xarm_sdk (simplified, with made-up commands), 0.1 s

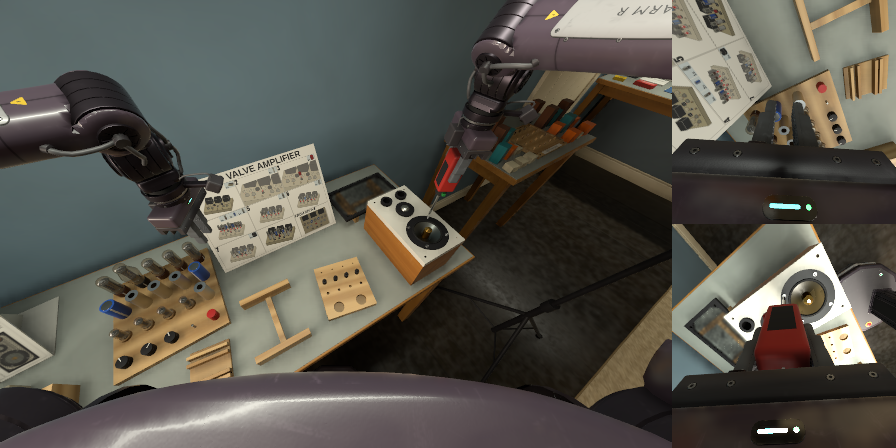R 571 -281 1153, 0 2 -100, -100 0 0, 42. L 427 302 1091, 0 0 -100, -100 0 0, 18. Base. Head 0 52. Camera 132 0 1507, 61 0 -79, 0 -100 0
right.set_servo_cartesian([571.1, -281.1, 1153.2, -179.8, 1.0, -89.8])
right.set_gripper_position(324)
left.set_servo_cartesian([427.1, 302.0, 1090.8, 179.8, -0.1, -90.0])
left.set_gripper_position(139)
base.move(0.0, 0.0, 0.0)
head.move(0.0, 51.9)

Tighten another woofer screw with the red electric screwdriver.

right.set_servo_cartesian([571.0, -280.7, 1154.0, -179.8, 0.9, -89.8])
right.set_gripper_position(247)
left.set_servo_cartesian([427.0, 302.1, 1090.6, 179.8, -0.2, -90.0])
base.move(-0.1, 0.2, 0.0)
head.move(-0.2, 51.8)
